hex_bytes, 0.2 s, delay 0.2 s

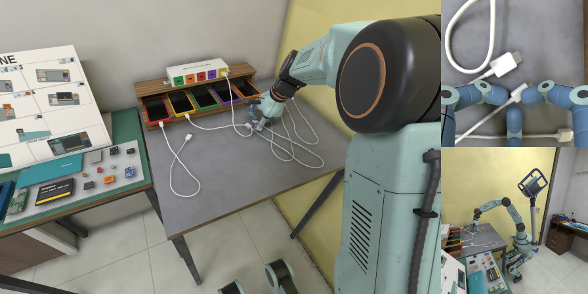R 137 462 558, -25 93 27, 32 -18 93, 17, tips 0 -17 133, 14 8 132, -14 8 132. Base. Head -22 47. Camera 466, 0 73 68, 100 0 0

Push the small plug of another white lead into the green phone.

7F57F6815800800800F118008498017CF7E88028427E17F5800800800800800
